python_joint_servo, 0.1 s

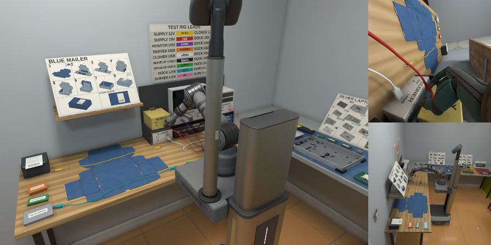R joints -6 54 -30 76 -98 -65 22, 626 -3 119, 52 1 -85, -2 100 0, 2, tips 15 29 90, 16 47 91, 5 38 51. Torso joints 580. Base. Camera -639 595 753, 80 -45 -40, -50 -87 -1
arm.servo_j([-0.108, 0.945, -0.519, 1.321, -1.712, -1.140, 0.387])
arm.gripper.move(0.002)
arm.move_thumb(0.015, 0.029, 0.090)
arm.move_index(0.016, 0.047, 0.091)
arm.move_middle(0.005, 0.038, 0.051)
torso.move(0.580)
base.move(0.000, 0.000, 0.000)

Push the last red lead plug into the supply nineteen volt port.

arm.servo_j([-0.106, 0.953, -0.522, 1.301, -1.721, -1.146, 0.409])
arm.gripper.move(0.000)
arm.move_thumb(0.016, 0.036, 0.086)
arm.move_index(0.018, 0.039, 0.086)
arm.move_middle(0.005, 0.038, 0.052)
